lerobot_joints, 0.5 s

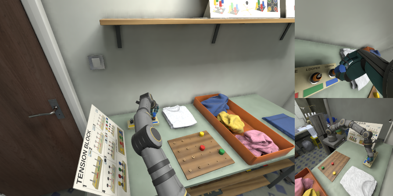R joints -21 62 -51 55 19 51 46, 668 -92 892, 0 0 -100, 60 -80 -1, 25, tips 12 20 105, 21 57 105, 6 58 106. Torso joints 491. Base. Camera 26 136 1482, 80 -22 -56, -27 -96 0
{"j1.pos": -21.1, "j2.pos": 62.2, "j3.pos": -50.9, "j4.pos": 54.8, "j5.pos": 18.6, "j6.pos": 50.5, "j7.pos": 45.8, "grip.pos": 31, "thumb_x.pos": 12.1, "thumb_y.pos": 20.1, "thumb_z.pos": 104.8, "index_x.pos": 20.6, "index_y.pos": 56.6, "index_z.pos": 105.3, "middle_x.pos": 5.7, "middle_y.pos": 58.0, "middle_z.pos": 105.6, "t1.pos": 490.9, "forward.pos": 0.0, "left.pos": 0.0, "turn_left.pos": 0.0}

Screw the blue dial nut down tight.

{"j1.pos": 8.4, "j2.pos": 48.4, "j3.pos": -8.7, "j4.pos": 63.2, "j5.pos": 31.5, "j6.pos": 37.4, "j7.pos": -40.5, "grip.pos": 38, "thumb_x.pos": 12.1, "thumb_y.pos": 17.6, "thumb_z.pos": 104.8, "index_x.pos": 20.6, "index_y.pos": 60.0, "index_z.pos": 105.4, "middle_x.pos": 5.5, "middle_y.pos": 60.0, "middle_z.pos": 105.6, "t1.pos": 490.9, "forward.pos": 0.0, "left.pos": 0.0, "turn_left.pos": 0.0}
